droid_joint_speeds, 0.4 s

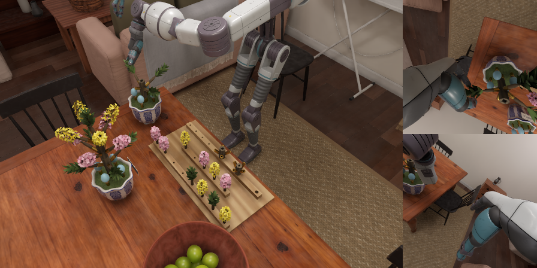R joints -23 67 43 129 65 -73 24, 468 -504 1114, 0 0 -100, 100 0 0, 119, tips 21 -14 152, 30 130 154, 6 130 155. L joints 89 -1 -94 87 42 -91 -38, 680 -204 1027, 76 53 -38, 3 55 83, 21, tips 22 -29 153, 22 -86 154, 9 -55 83. Torso joints 550. Base. Camera 1184 900 1866, -42 -50 -76, -75 66 -1

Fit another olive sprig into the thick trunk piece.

[0.00, 0.00, 0.00, 0.00, 0.00, 0.00, 0.00, 0.00, 0.000, 0.000, 0.000, 0.000, 0.000, 0.000, 0.000, 0.000, 0.000, 0.00, 0.00, 0.00, 0.00, 0.00, 0.00, 0.00, 0.80, -0.002, 0.011, 0.001, 0.000, -0.010, 0.000, 0.000, 0.000, 0.000, 0.000, 0.000, 0.000, 0.000]
